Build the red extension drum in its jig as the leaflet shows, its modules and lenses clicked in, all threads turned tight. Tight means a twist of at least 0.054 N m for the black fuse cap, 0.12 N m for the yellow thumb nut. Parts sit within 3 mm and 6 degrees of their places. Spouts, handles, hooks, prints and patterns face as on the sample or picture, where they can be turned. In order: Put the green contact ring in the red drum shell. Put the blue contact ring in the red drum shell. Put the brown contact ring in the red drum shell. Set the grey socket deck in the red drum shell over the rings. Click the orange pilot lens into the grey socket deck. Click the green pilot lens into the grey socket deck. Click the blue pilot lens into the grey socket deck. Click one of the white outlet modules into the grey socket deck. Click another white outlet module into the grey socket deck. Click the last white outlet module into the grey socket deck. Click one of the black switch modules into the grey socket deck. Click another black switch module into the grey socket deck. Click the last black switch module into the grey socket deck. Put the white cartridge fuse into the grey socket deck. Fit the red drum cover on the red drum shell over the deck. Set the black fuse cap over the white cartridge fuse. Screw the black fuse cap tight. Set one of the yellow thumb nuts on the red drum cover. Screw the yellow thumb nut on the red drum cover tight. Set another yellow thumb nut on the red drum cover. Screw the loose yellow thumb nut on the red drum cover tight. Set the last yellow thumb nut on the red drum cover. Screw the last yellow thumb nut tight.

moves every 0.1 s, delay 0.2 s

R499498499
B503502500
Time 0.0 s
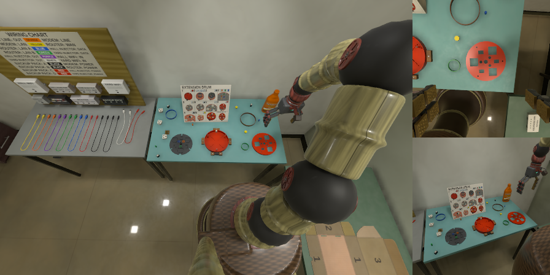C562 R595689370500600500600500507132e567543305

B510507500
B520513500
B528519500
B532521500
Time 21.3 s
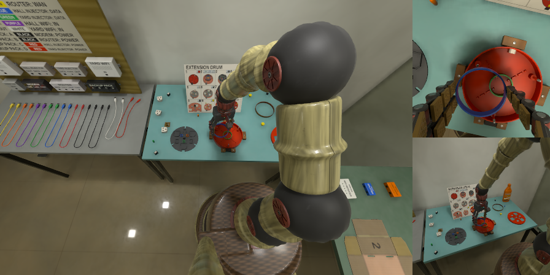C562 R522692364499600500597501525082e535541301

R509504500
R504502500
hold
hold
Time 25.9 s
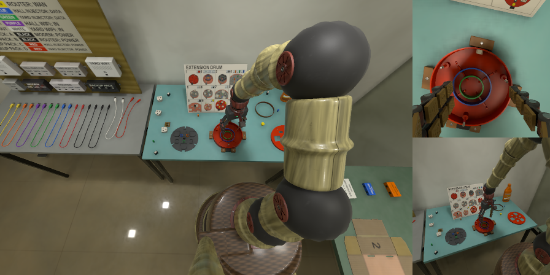C562 R537692368501600502597499523091e541541303

R553496539
R553498539
R553500539
R553501539
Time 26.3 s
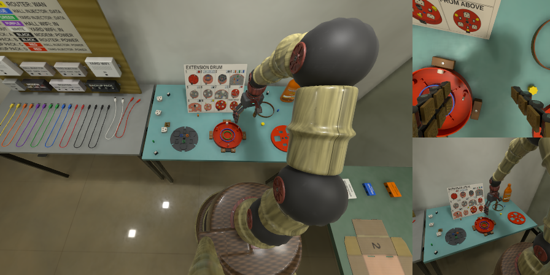C562 R556690383500600500597500524101e549544309

R552506539500500499500
R549511537
R542519531
R534524525
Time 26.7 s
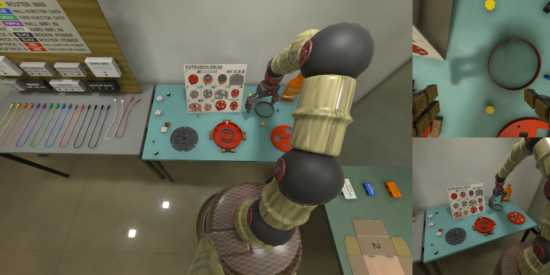C562 R577691398499600500597501524131e559552320

R522525516
R512522509
R503515503
R500508501
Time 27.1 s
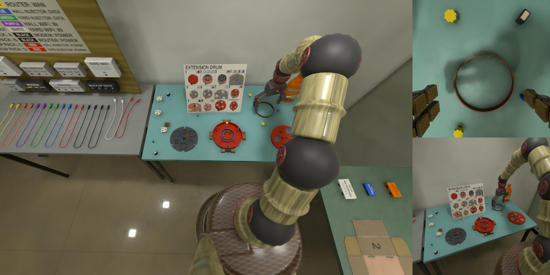C562 R590701407500600499597501523130e567563330

R499503499
hold
hold
hold
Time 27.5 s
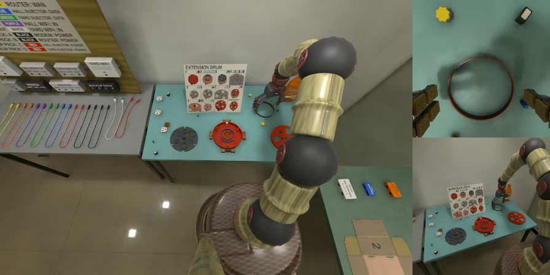C562 R591705408500600500597500523130e568566332

hold
hold
R498498499
hold
R498498499
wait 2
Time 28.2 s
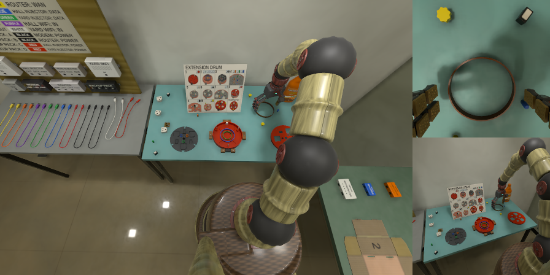C562 R590705408500600500597500523130e568566332

hold
R500500500499500500500
R500502500
R500506500
R500509499
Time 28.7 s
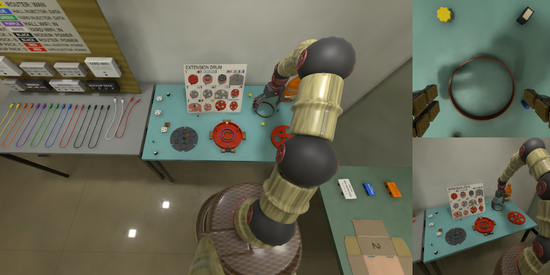C562 R590705408500600500597500523130e568566333

R500508499
R500505499500500500481
hold
hold
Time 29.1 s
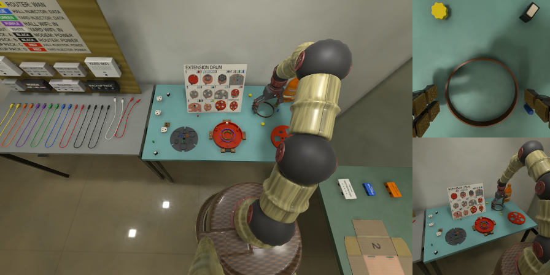C562 R590709408500600499597500523130e568568334

hold
hold
hold
hold
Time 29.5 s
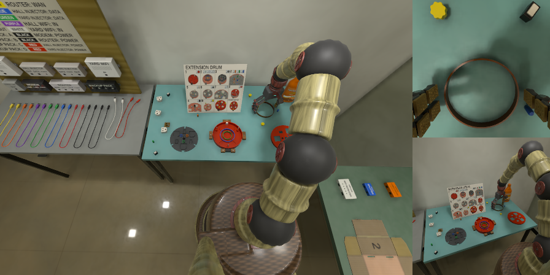C562 R590709408500600499597500523127e568569335

hold
R499499499500500500494
hold
hold
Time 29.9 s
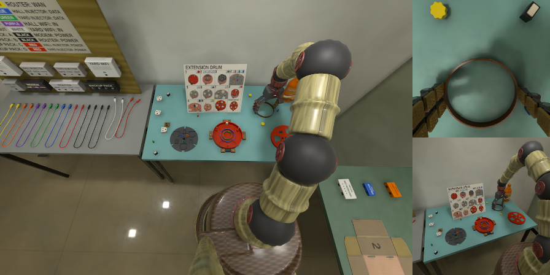C562 R590709408500600499597500523114e568569335

R500496499
R500492499
R499484499
R496476497
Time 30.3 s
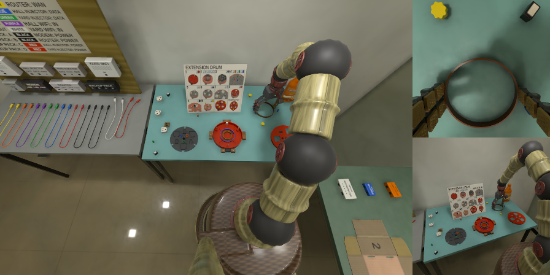C562 R590709408500600499597500524114e568569335

R489469492
R480467485500501500500
R467471475500502500500
R457477467
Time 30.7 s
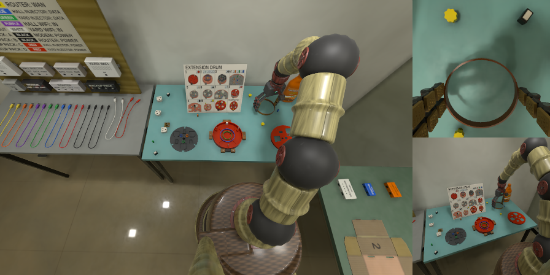C562 R588699406500600499597500523114e566563330

R450485462499501500500
R447491460499502500500
R446496459
R446498459500502501500
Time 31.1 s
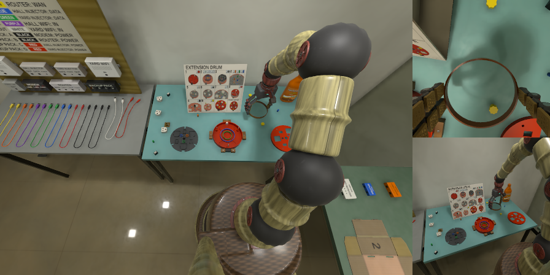C562 R570692394501600500598499521114e558552320

R447500458500502501500
R448501459499503501500
R451503462
R456506467499502502500
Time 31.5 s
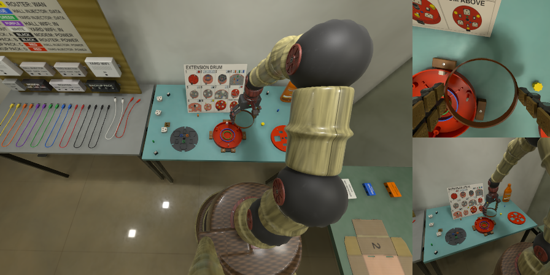C562 R549692377502600500598498518114e547545309

R467509474
R477509482500501501500
R488507489500501501500
R494505494
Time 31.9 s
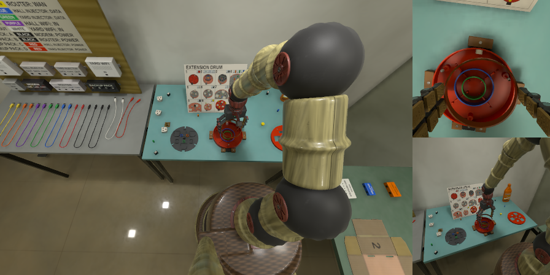C562 R533694366501600500599499515114e540542304

hold
R500500499
hold
hold
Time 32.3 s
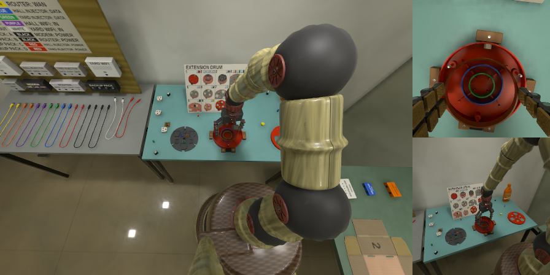C562 R530697364501600500599500515114e538543304

hold
R501498500
hold
R503498500
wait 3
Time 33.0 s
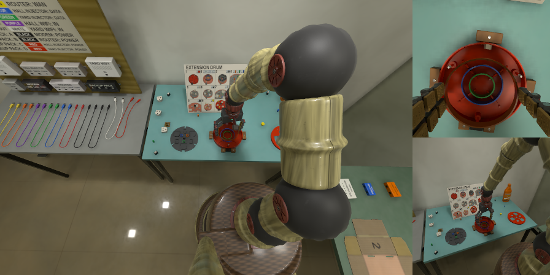C562 R530697364501600500599499515114e538543304

R501500499
R501501499
R501504499
R501507499
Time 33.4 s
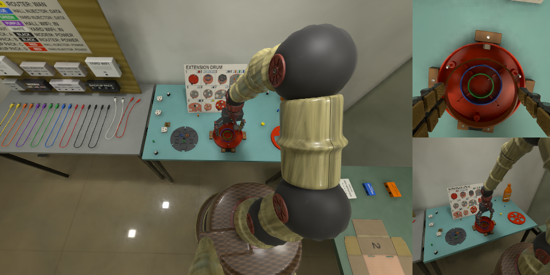C562 R531697364501600499599499515114e538543304

R501511498
R501513498
R501514498
R501514499
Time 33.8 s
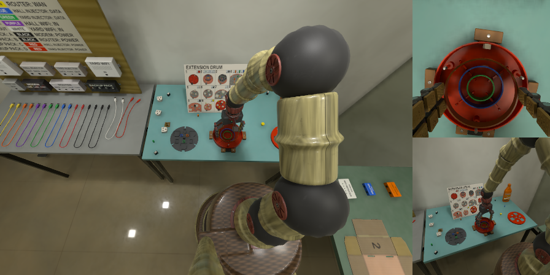C562 R531701364501600499599499515114e538545306

R501512499
R500509499
R500505500
R501503499
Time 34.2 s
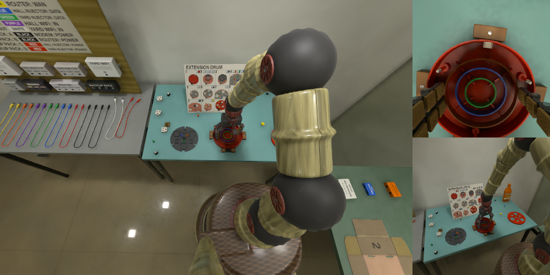C562 R531707364501600499599499515114e537548310

hold
hold
hold
hold
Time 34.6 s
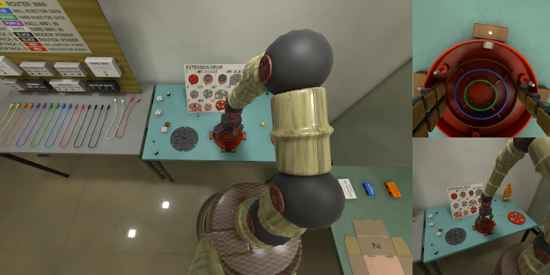C562 R531708364500600500599500515114e537549312

hold
R500499499
hold
hold
hold
R501500499500500500510
R501500499500500500509
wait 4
R501496499
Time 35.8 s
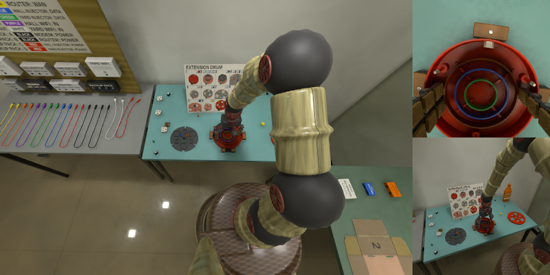C562 R531709363500600499599500515119e537549312

R501494499
R501488500
R501482500
R498475499
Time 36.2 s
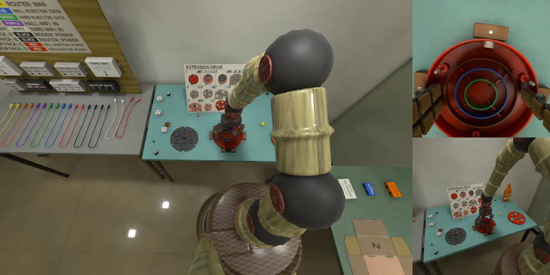C562 R531708363500600499599500515123e537549311

R494472499
R487474498499499500500
R480479498499498500500
R473485498500497500460
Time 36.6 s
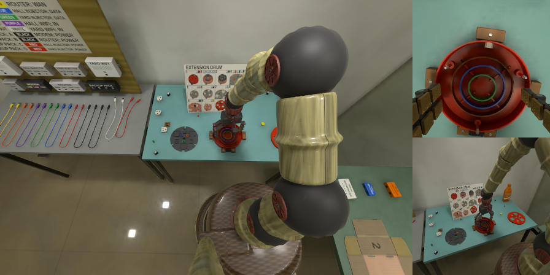C562 R529700363500600500599500515123e537544305

R469490498500496500460
R467494497500495501460
R466496497500495501500
R466497497500495501500
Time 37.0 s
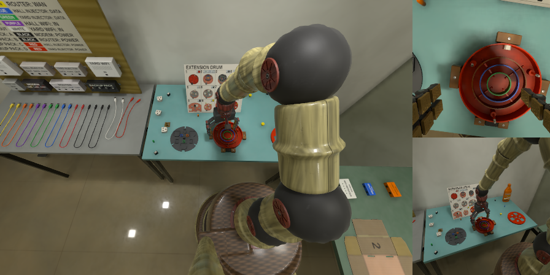C562 R519693363501600500598499519123e534542301

R466497497500494501460
R466498497500494501460
R466498497500494501460
R466499497500493501460
